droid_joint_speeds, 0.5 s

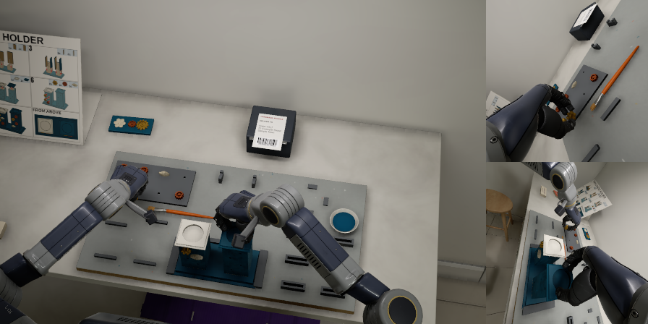R joints 35 88 -70 90 91 -73 -6, 509 -50 186, 0 0 -100, 50 86 0, 42, tips 16 19 124, 24 75 125, 7 76 125, -10 40 66, -21 39 59. L joints 45 71 -77 86 41 -65 21, 632 235 79, 18 22 -96, -96 27 -11, 15, tips 15 -32 124, 24 -62 126, 6 -61 125, -10 -40 59, -21 -38 54. Torso joints 487. Base. Camera -311 -239 1621, 57 12 -81, 18 -98 -2

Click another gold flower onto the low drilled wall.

[0.00, 0.00, 0.00, 0.00, 0.00, 0.00, 0.00, 0.53, -0.002, -0.001, -0.001, 0.000, 0.000, 0.000, 0.000, 0.000, 0.000, 0.000, 0.000, 0.000, 0.000, 0.000, 0.000, 0.30, -0.09, -0.30, 0.61, -0.41, 0.08, -0.20, 1.00, 0.000, 0.000, 0.000, 0.000, 0.000, 0.000, 0.000, 0.000, 0.000, 0.000, 0.000, 0.000, 0.000, 0.000, 0.000, 0.000, 0.000, 0.000, 0.000]
